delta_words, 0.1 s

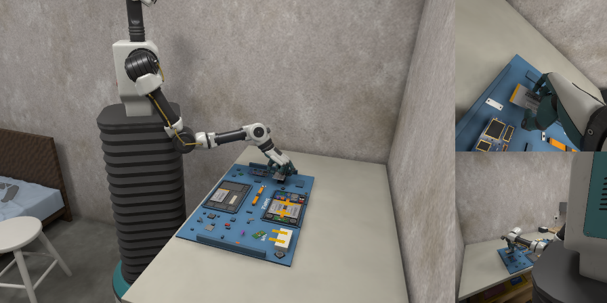R 226 650 1207, 0 100 0, 93 0 -36, 27, tips 16 18 107, 17 76 108, 6 44 67, -10 40 59, -21 40 54. Base. Camera 682, 0 40 91, 100 0 0

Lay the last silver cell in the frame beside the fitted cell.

R left 28 up 4 near 21 tipaway 0 close 15t500505499i501495499m500500497r500501498l500501498 B500500500
